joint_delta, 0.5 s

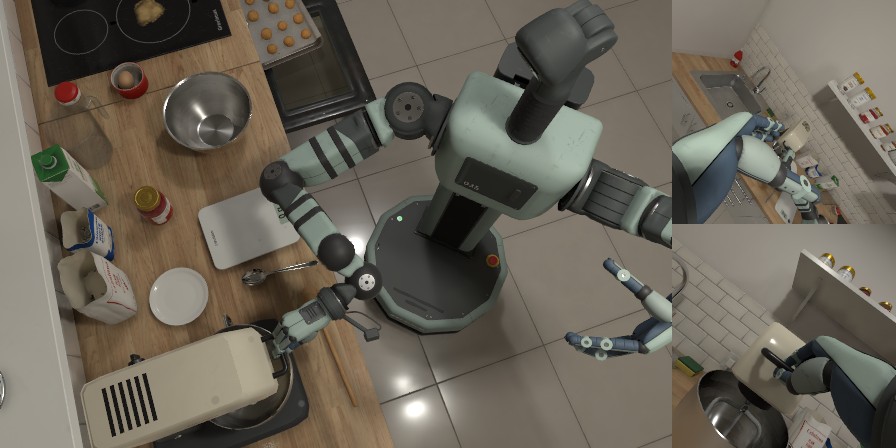R joints 68 42 123 115 40 100 -62, 606 -227 1189, 71 -27 -65, 51 -45 74, 0, tips 14 44 101, 13 51 105, 6 38 53, -9 36 47. L joints 148 50 102 83 68 -39 38, 409 131 1572, 0 -100 -7, -90 -3 42, 81, tips 13 10 103, 18 -89 104, 3 -89 105, -11 -90 102. Torso joints 811. Camera 657 -88 2235, -29 -14 -95, -44 90 0

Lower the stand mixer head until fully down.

R502502479503504502519500t502512493i505474488m500500500r500500500 L502499499497501499499500
